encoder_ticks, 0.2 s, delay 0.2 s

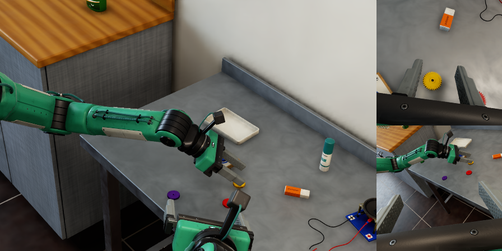R joints 57 20 -23 96 -77 89 -23, 591 -51 334, -12 92 -37, 98 5 -20, 110. L joints 16 46 -15 109 28 -57 -153, 666 388 44, 81 -3 -59, -3 -100 0, 48. Torso joints 579. Camera 598 -798 1093, -4 79 -61, 100 8 3
2694,2281,1789,3137,1171,3059,1781,110,2225,2567,1874,3292,2361,1394,309,48,579

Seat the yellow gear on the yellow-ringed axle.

2694,2281,1789,3137,1171,3059,1781,110,2213,2591,1838,3270,2348,1448,341,48,579
